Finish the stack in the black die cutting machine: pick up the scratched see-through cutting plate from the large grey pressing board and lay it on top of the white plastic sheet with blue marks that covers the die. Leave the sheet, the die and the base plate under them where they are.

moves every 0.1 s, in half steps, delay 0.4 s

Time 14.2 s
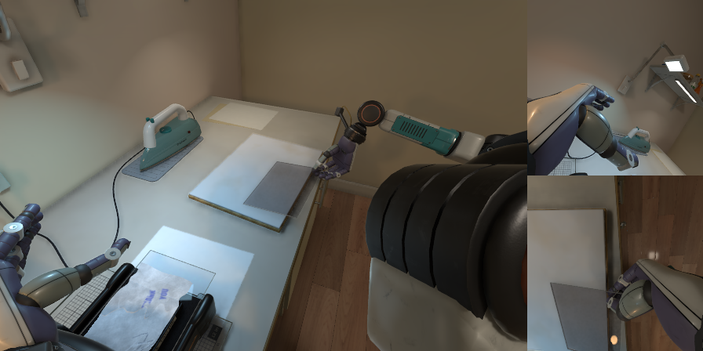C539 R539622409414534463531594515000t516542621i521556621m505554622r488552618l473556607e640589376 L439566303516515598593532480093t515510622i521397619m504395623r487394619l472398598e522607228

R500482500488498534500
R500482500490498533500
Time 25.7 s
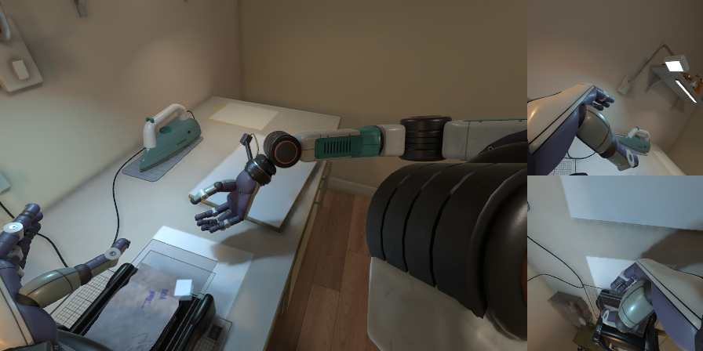C539 R465602350411502454502600501045t515518622i521578623m504578623r487578620l473578607e586574376 L439566303516515598593532480093t515510622i521397619m504395623r487394619l472398598e522607229

R509488504t500489500i500510498m500511500r500511500l499511496
Rt500489500i500510497m500511500r500511500l499510496
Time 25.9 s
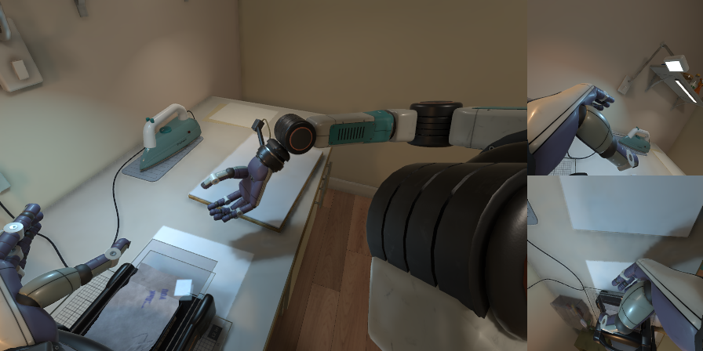C539 R471596352410507458507600503059t515511622i521585623m504585623r487585620l473584606e592568381 L439566303516515598593532480093t515510622i521397619m504395623r487394619l472398598e522607229

Rt500492500r500506500
Rr500502500l499505498
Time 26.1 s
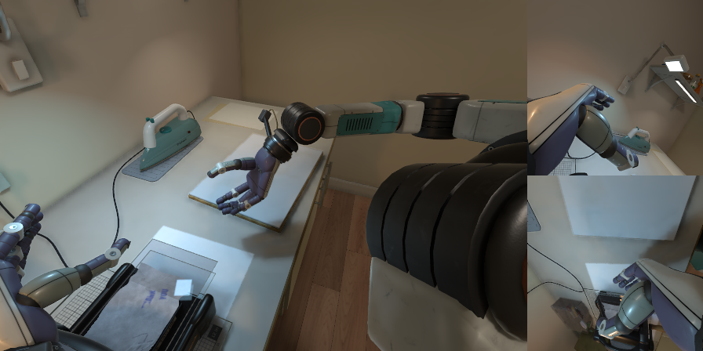C539 R474592354409510459509599504073t515504622i521592622m504592623r487592620l473589604e595565384 L439566303516515598593532480093t515510622i521397619m504395623r487394619l472398598e522607229

Rr500502500
hold
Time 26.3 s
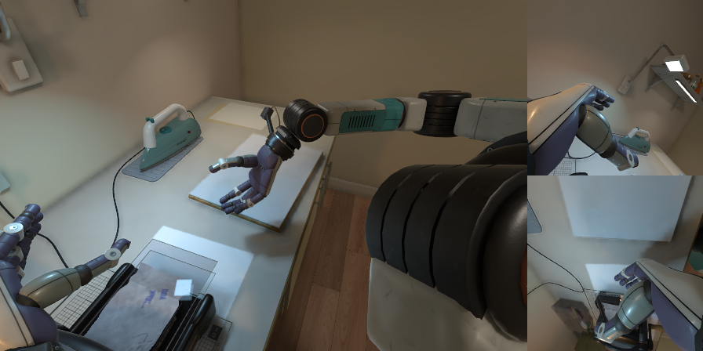C539 R475592354409510460509599504087t515497622i521598621m504599623r487599620l473595602e596564385 L439566303516515598593532480093t515510622i521397619m504395623r487394619l472398598e522607228

hold
hold
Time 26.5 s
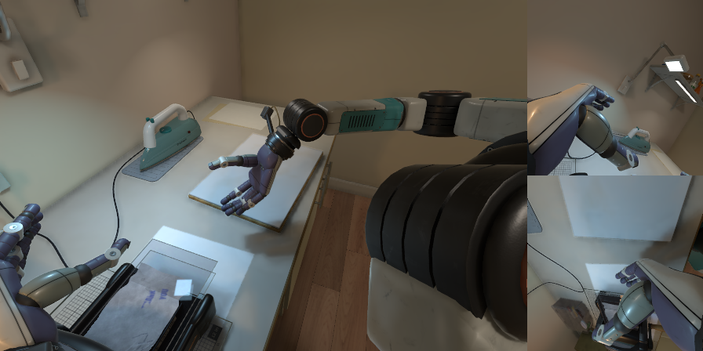C539 R475592354409510460509599504093t515491622i521603619m504604623r487603620l472600600e596564385 L439566303516515598593532480093t515510622i521397619m504395623r487394619l472398598e522607228

hold
hold
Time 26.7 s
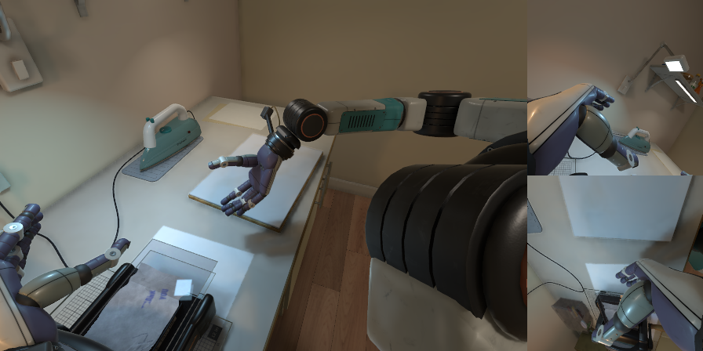C539 R475592354409510460509599504093t515490622i521603619m504605623r487605620l472601598e596564385 L439566303516515598593532480093t515510622i521397619m504395623r487394619l472398598e522607228

Rr500501500
hold
